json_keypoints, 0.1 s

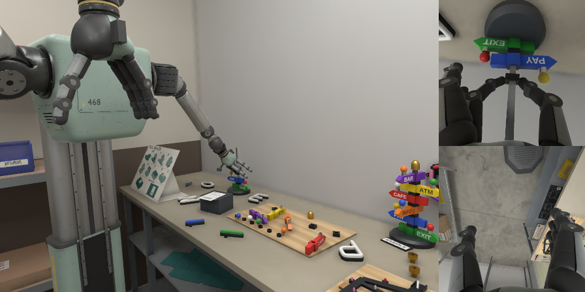R 444 -195 486, 0 0 -100, 0 100 0, 126, tips 0 -75 145, 23 74 147, 0 74 147, -23 74 147. L -52 849 121, 12 63 -77, -98 19 0, 20, tips 0 20 145, 23 -87 140, 0 -18 146, -23 -87 140. Base. Camera 880 -448 485, -63 77 -13, 78 63 -4
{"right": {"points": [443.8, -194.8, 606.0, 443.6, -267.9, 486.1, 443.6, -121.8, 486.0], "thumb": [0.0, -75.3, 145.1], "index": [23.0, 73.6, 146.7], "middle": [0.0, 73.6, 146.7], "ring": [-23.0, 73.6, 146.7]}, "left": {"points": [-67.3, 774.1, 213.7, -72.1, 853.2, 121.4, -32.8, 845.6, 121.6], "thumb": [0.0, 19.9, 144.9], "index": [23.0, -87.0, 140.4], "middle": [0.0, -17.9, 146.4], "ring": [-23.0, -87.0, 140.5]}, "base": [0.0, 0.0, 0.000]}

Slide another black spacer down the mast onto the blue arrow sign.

{"right": {"points": [443.6, -195.1, 606.0, 443.5, -268.2, 486.0, 443.5, -122.1, 486.0]}, "left": {"points": [-66.6, 773.9, 195.7, -63.9, 851.4, 103.3, -39.7, 846.8, 103.4], "thumb": [0.0, 14.9, 143.9], "index": [23.0, -87.1, 140.8], "middle": [0.0, -10.9, 144.4], "ring": [-23.0, -86.9, 140.5]}, "base": [0.1, 0.0, 0.000]}
